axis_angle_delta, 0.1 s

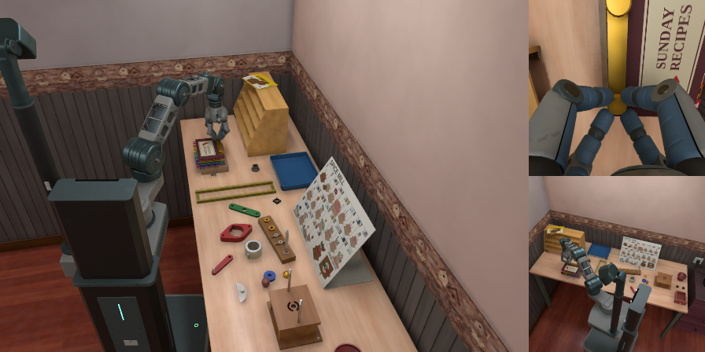R 656 -261 107, 0 -1 -100, 55 84 0, 19, tips 0 -19 157, 19 0 157, 0 19 157, -18 0 157. Base. Camera -1056 -432 1184, 79 -2 -61, -2 -100 1

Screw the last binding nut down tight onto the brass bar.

position: -0.1 0.0 -0.4; gripper: 0.4; thumb: 0.0 0.4 -0.1; index: -0.7 0.0 -0.3; middle: 0.0 -0.6 -0.3; ring: 0.7 0.0 -0.2
